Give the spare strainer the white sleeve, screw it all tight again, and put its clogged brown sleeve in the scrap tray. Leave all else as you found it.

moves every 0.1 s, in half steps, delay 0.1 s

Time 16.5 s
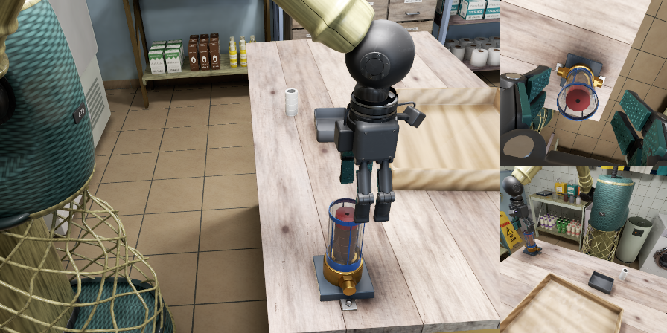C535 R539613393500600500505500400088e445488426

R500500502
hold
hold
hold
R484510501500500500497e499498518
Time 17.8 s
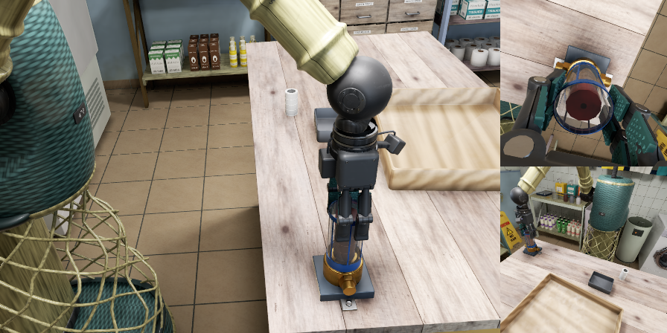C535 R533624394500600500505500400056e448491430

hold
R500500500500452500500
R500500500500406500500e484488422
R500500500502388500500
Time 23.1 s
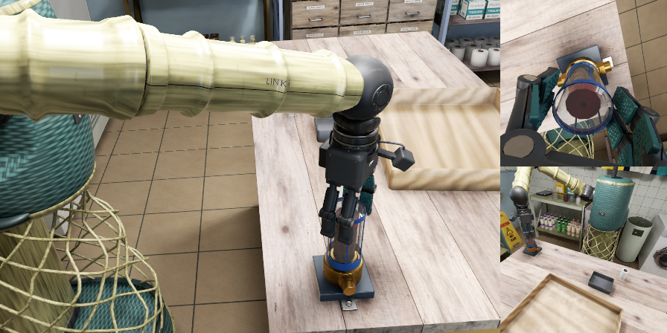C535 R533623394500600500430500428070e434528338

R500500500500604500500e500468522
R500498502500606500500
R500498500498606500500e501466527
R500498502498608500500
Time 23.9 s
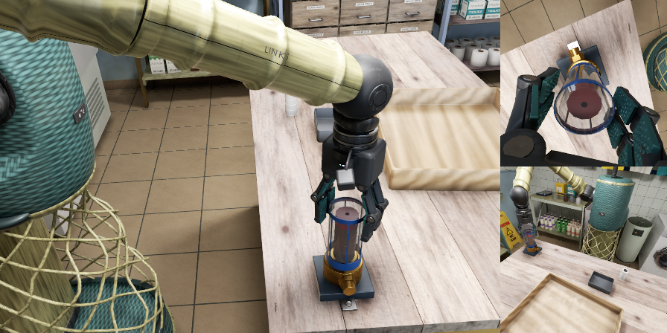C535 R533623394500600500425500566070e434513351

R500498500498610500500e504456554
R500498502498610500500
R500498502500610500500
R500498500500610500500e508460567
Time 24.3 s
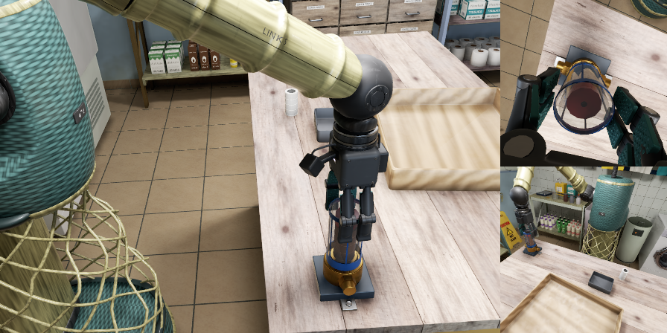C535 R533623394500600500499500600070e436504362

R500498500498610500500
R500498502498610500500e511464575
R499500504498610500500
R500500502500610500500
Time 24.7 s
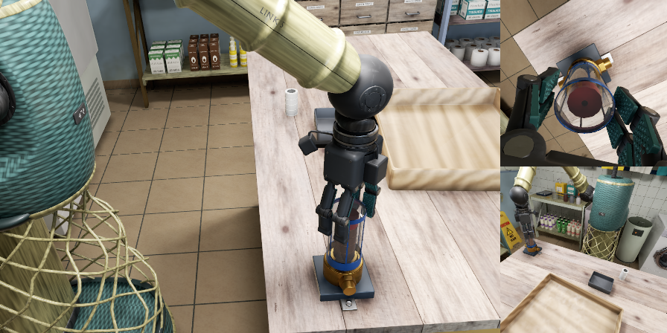C535 R533623394500600500574500567070e438495378

R500498500500608500500e512476579
R500498500498608500500
R500500500498610500500e515484584
R500500502500610500500
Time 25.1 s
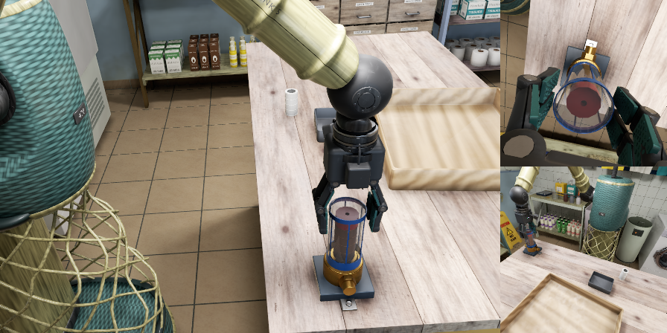C535 R533623394500600500600500490070e441490396

R500500502500610500500
R500500500498610500500e518498591
R500498502498608500500
R500498502500608500474
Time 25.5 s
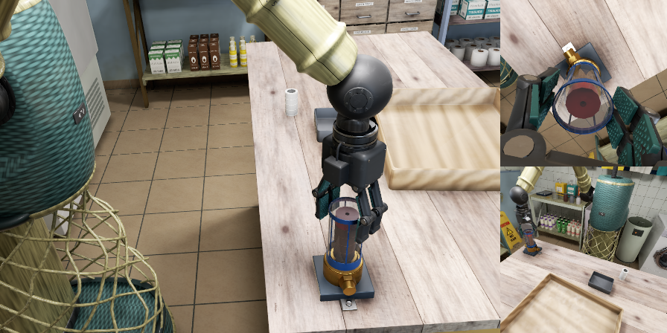C535 R533624394500600500559500419070e444488415

R500498500500580500500
R500500500498536500500
R498500500500510500500
R500500502
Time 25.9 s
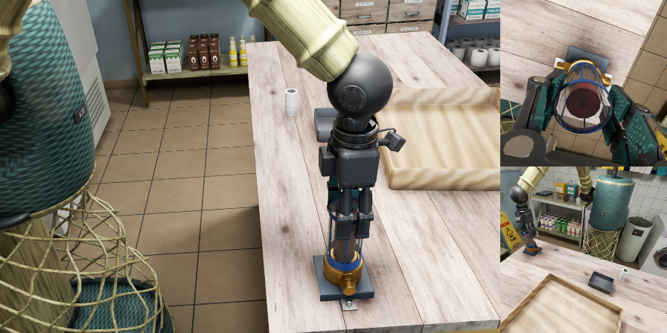C535 R533623394500600500506500400057e447490428

hold
R498500500
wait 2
R498500502500452500500e489492459
R498498500500406500500
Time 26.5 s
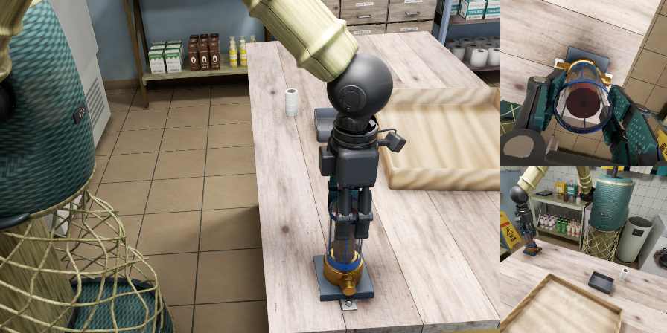C535 R533623394500600500505500400057e447490429

R498498500500390500500e480490411
R498498500500388500500
R498498500500388500500e481502407
R498498500500388500500
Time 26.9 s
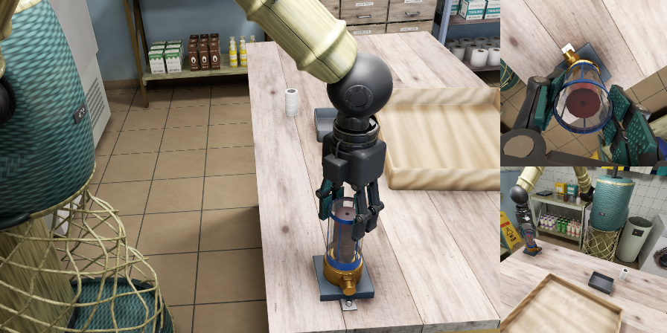C535 R533623394500600500579500439057e443488407

R498498498502388500500
R500498498502388500500e483518403
R500498498502388500500
R500498498502390502500e485528406
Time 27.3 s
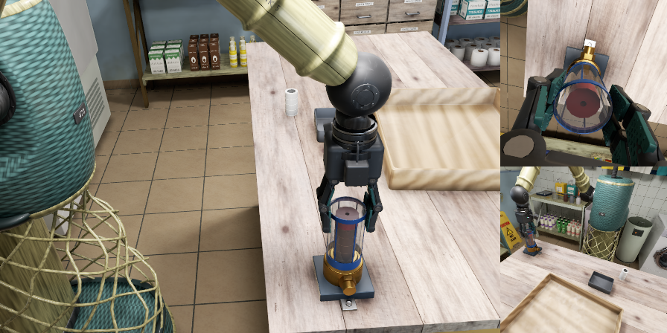C535 R533623394500600499600500508057e440490393

R500498498502390502500
R500498498502388502500
R500500498502388502500e491544415
R500500498501390504500
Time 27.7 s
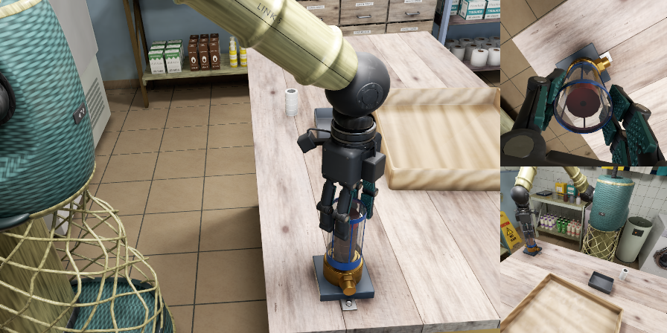C535 R533623394501600500561500579057e437496375

R500500498501390504500e495548428
R502500498499390504500
R502500498499390504500e497550438
R502500500499390504500
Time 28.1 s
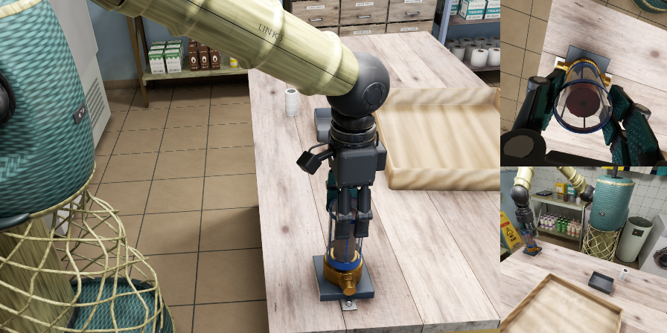C535 R533623394501600500482500598057e434505359

R502500500500388502500e499548451
R502500500500388502500
R502500502500390502500e501546462
R502500502500390502500
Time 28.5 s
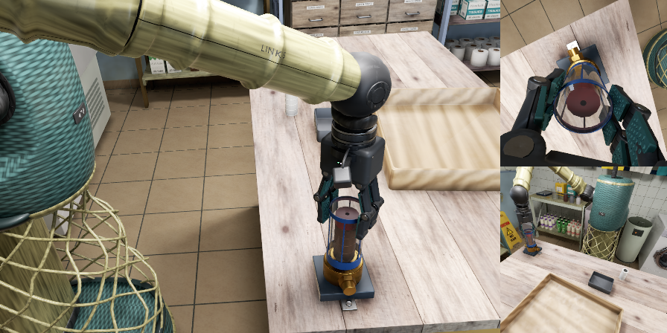C535 R533622394501600500415501552057e433515348

R502500502500390502500e502542468
R502500502500392502500
R502500502500394502500
R500500502500396502500e504536478
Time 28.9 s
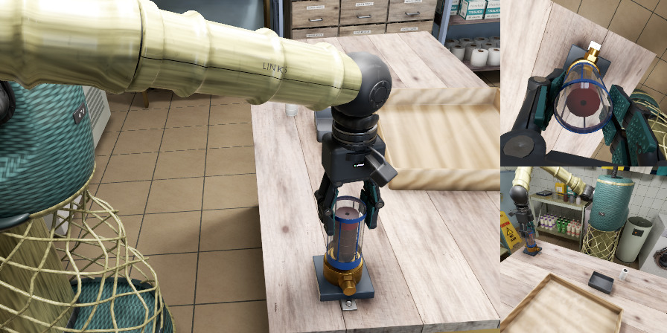C535 R533622394501600500407501464057e433525339

R499500504500396502500
R499500504500394502500e503532482
R500500502500394502500
R498500502500396502513e503528486
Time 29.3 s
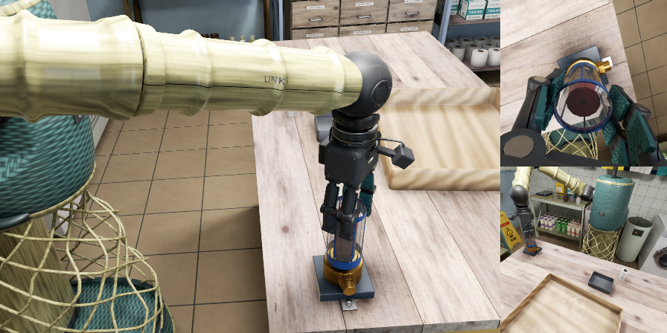C535 R533622394501600500452501412057e433531336

R498500502500422502500
R498500502500464502500
R500498502
hold
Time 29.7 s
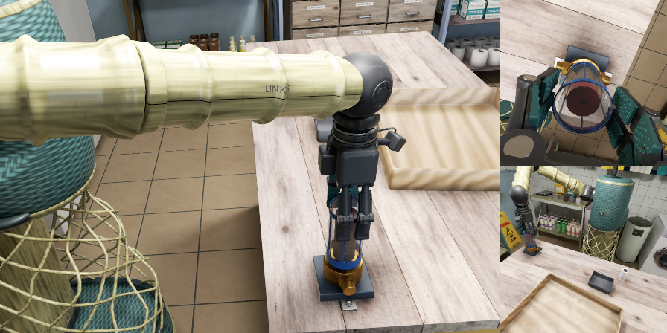C535 R533622394500600500505500400070e433535333

hold
R500498500500500500500
hold
hold
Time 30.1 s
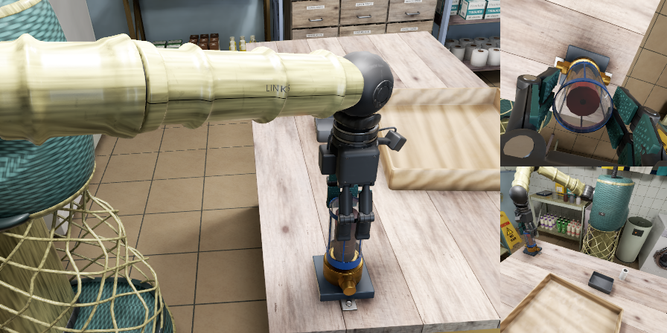C535 R533622394500600500505500400070e433535334

R500500502500528500500
R500502502498570500500e501486508
R500500502498596500500
R500500502500604500500
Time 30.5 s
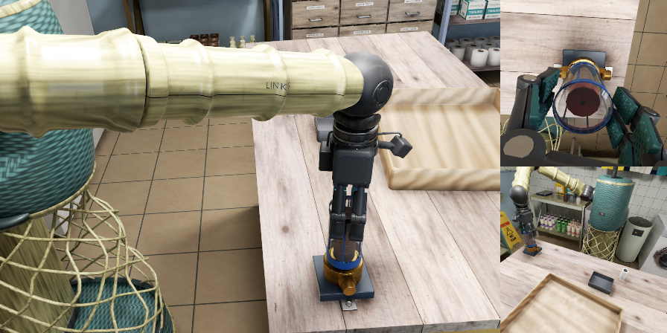C535 R533622394500600500462500407070e433532335

R500500500500606500500e501472518
R500498500498606500500
R500500500498606500500e500468520
R500498502498604500500
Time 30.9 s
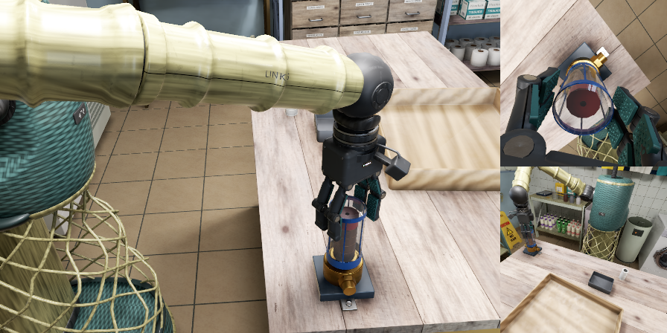C535 R533622394500600500411500454070e433527339

R500500502500604500500e501466527
R500498502500608500500
R498498502498610500500e502462533
R500496502498610500500
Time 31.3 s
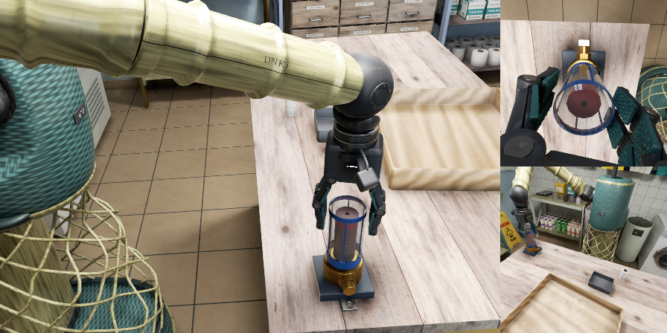C535 R533623394500600500405500532070e434519345

R500500500500610500500
R500498500500610500500e504458543
R500498502498610500500
R500498502498610500500e506458554
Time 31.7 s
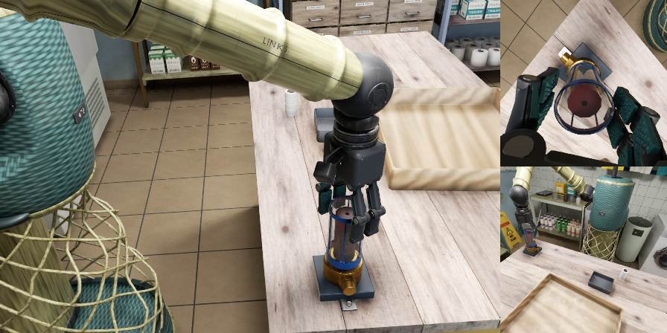C535 R533622394500600500461500592070e434510353

R500500502498610500500
R500500500500610500500
R500498500500610500500e508460567
R500498502498610500500
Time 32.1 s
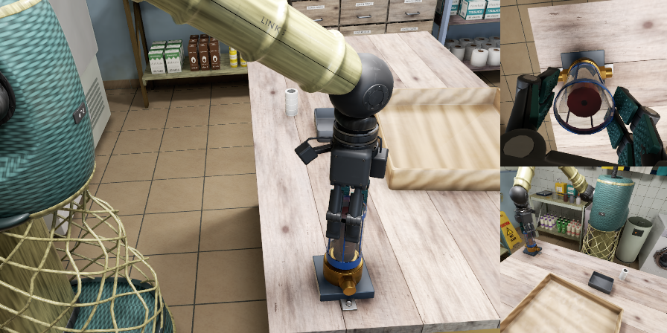C535 R533623394500600500542500591070e436501367

R498498502498610500500e511464575
R500498502500610500500
R500498500500608500500
R500500500498608500500e513476584
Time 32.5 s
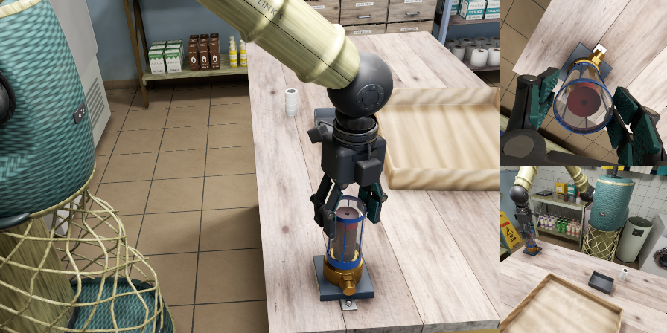C535 R533623394500600501596500529070e438493383

R500500502498610500500
R500498502500610500500
R500498500500610500500e517490586
R500500500498610500500
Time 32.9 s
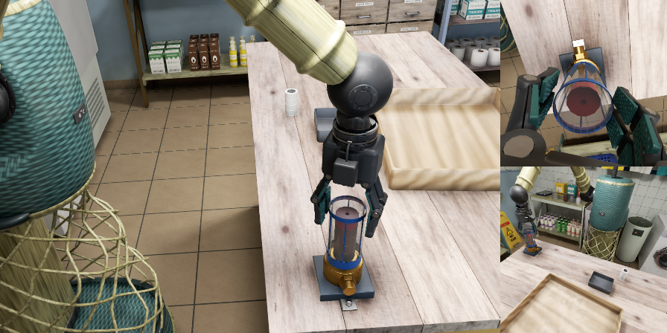C535 R533623394500600501586500449070e441488402

R500500502498608500500e518500589
R500500502500608500500
R500498500500596500474
R500498500498556500500
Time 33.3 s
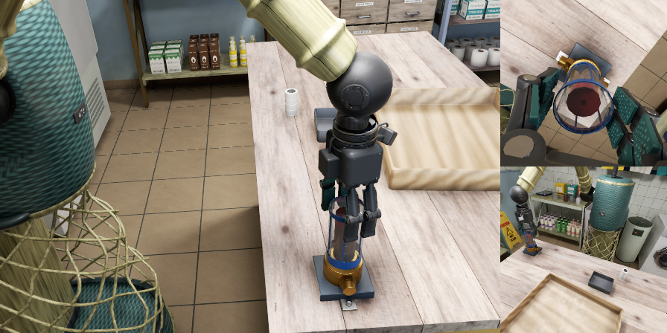C535 R533623394500600501521501402070e445488421

hold
R498500500500502500500
hold
hold
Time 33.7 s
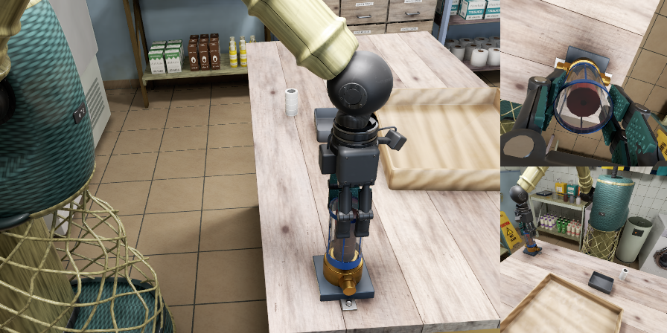C535 R533623394500600500504500400056e447489427

hold
hold
R498500500500452500500e490494455
R498498500500406500500
R498498500500390500500e480492409
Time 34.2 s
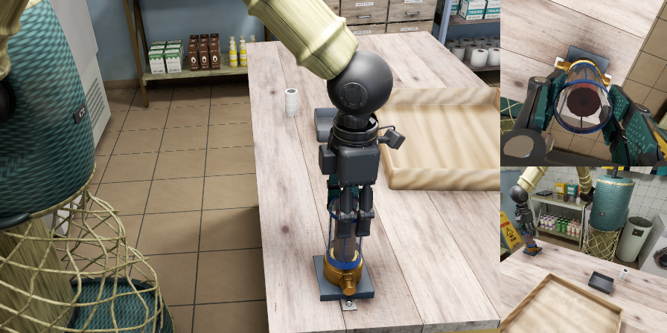C535 R533623394500600500518500402056e446489424

R498496500500388500500
R498496498500388500500
R498494498502388500500e479508405
R498494498502388500500
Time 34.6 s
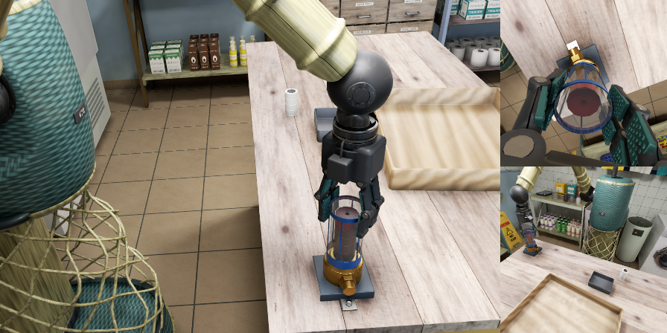C535 R533622394500600500585500447056e442488406

R498492498502388500500e482518401
R500492498502388502500e482524399
R500492498502390502500e485530406
R500492498502390502500e486536412
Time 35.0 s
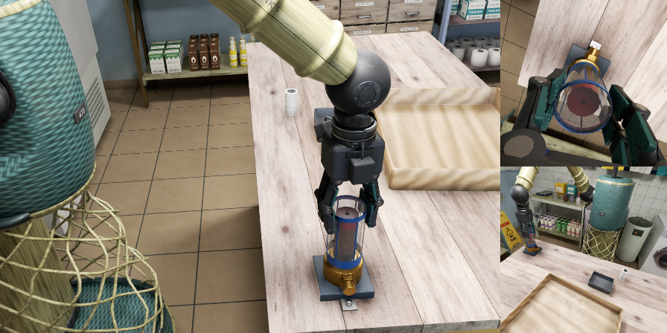C535 R533622394501600499596500528056e438491386

R500492498502388502500e489540415
R500492498501388504500e492542419
R500494498499388504500e493544426
R502494498500390502500
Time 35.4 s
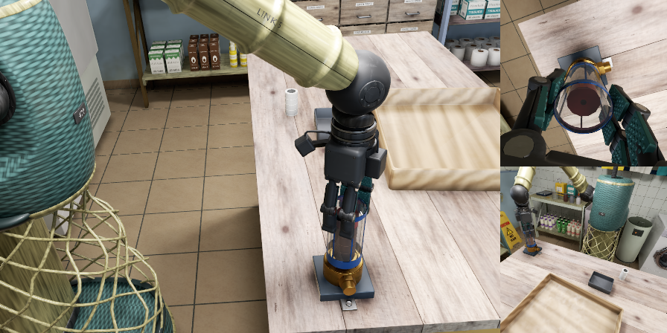C535 R533622394501600500543500590056e435499368

R502494498500390502500
R502494500500388502500e496546444
R502494500500388500500
R502494500500390500500e495544452
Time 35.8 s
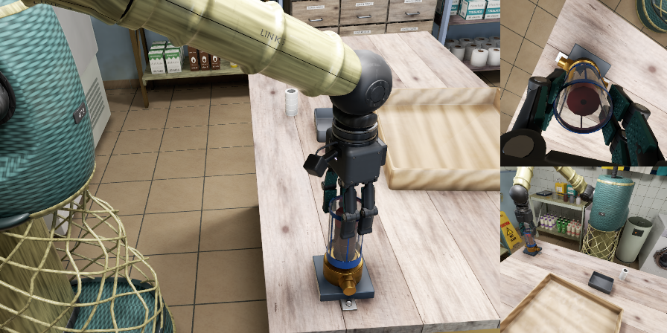C535 R533622394500600500452500588056e434511352

R502494502500390500500
R502494502502390500500e495544458
R500494502502390500500
R502494502502390500500e498542465
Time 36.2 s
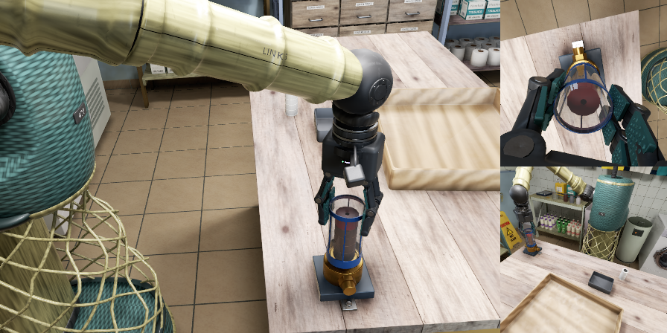C535 R533621394500600499403500524056e433520344

R502492502502394502500
R500494502502396502500e499538473
R498500502502394500500
R498500502502394500500
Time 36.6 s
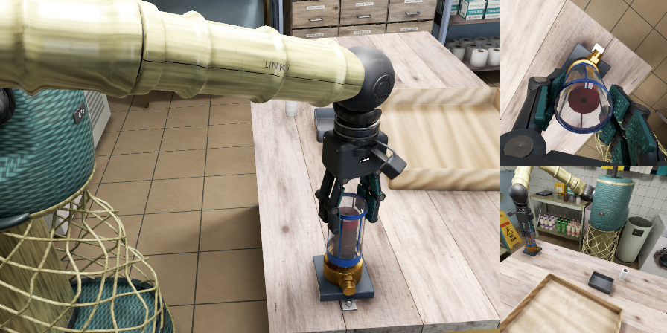C535 R533620394500600500411500455056e433526339

R500498502502396500500e502532480
R500498502500396500500
R500498502500396500500e501528484
R498498502500422500500
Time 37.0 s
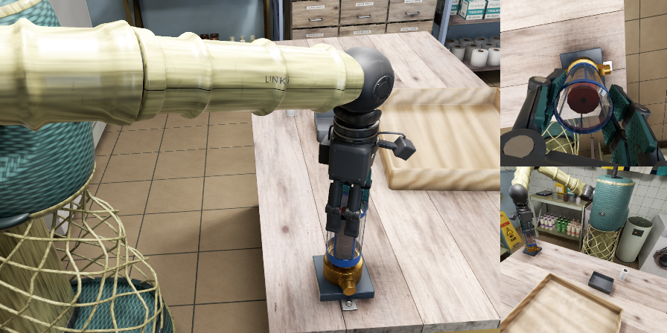C535 R533621394500600500470500405056e433533335

R500498502500464500500
R500498502
hold
hold
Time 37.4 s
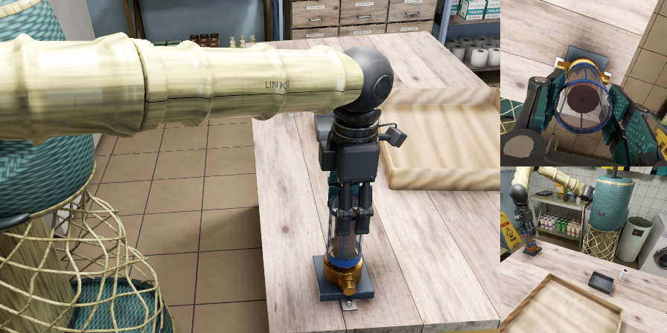C535 R533620394500600500505500400056e433535333

R500482500500506500500
R500456502500514500500
R499430504500542500500e486468508
R499412504500576500500e483456515
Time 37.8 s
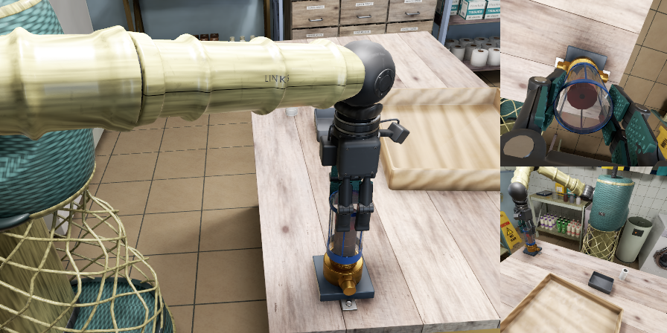C535 R533617394500600500500500400056e432533334

R500408502500596500500e482444523
R502416502498602500500e485442528
R511436516498604502500e501446539
R527458540498604500500
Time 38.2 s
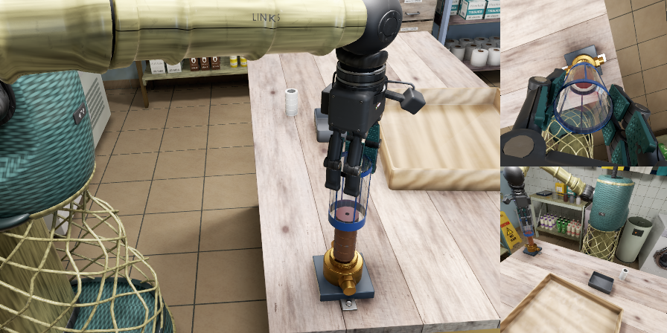C535 R533598394500600500438501421056e428522338

R544478559498604500500
R552492573498602500500e549456586
R551508577500602500500e555468587
R550526572500604498500e555476589
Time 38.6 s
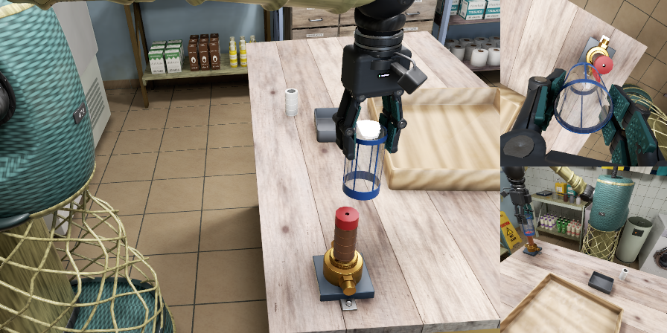C535 R542592405500600500401500488056e436511354

R545546563498604498500e549482586
R537564554498602498500e546490580
R527578542500602498500e542496571
R519586530500602498500e538498568
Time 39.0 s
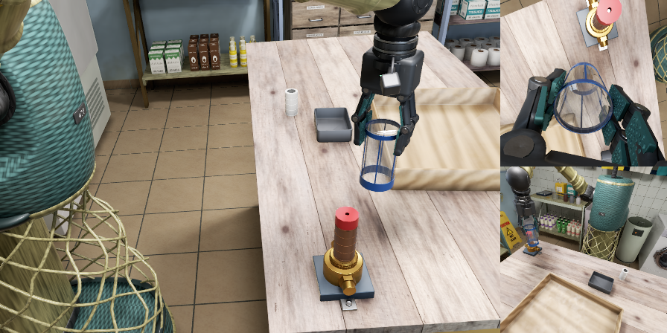C535 R552604421500600500428500569056e450507377

R512590521500604498500e537502566
R508592514498604500500e535506563
R502590509498602500500
R502582502500602498500
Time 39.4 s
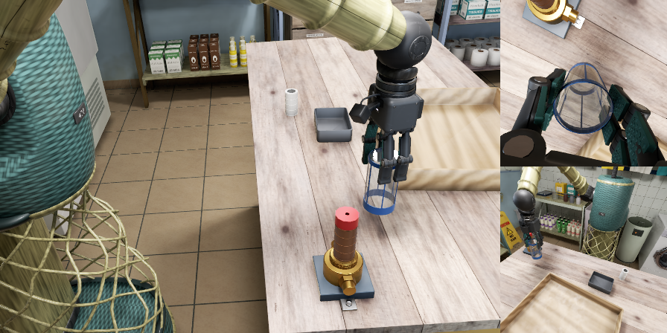C535 R555622424499600500488500599056e456508388

R500562500500588498500
R498540500500562500516
R498520500498534500500
R498504500498514500500
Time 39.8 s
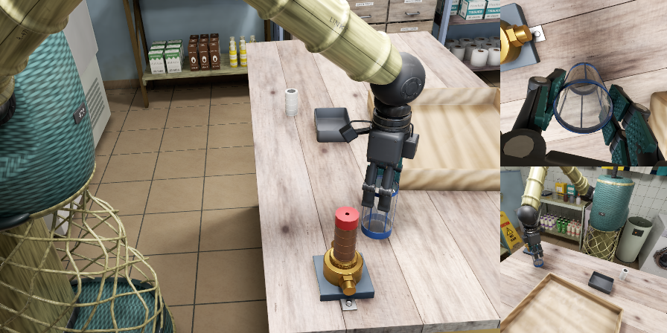C535 R555636425500600500550500587058e461509399

hold
hold
hold
R500500500
